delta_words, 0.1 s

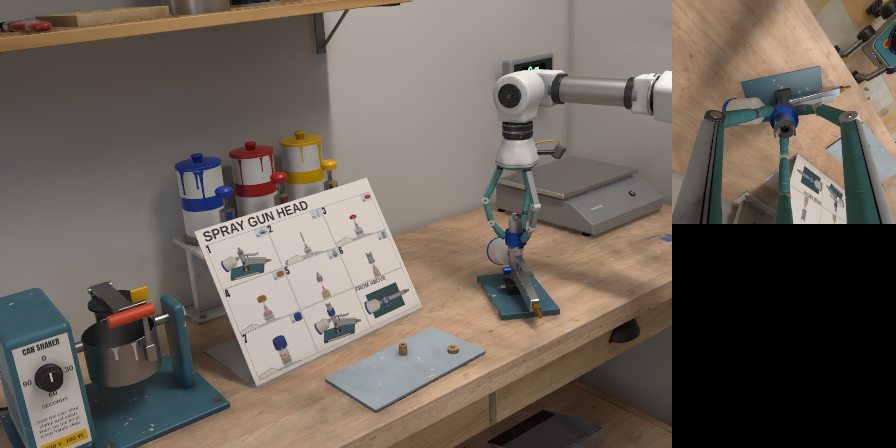R 328 541 1409, -1 100 0, -61 -1 -79, 37, tips 0 -24 199, 22 12 199, -22 13 199. Base. Camera 1569, -3 33 94, 100 8 0

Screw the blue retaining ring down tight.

R down 1 tipnear 1 cw 34 close 15t500508498i489496497m509493497 B500500500
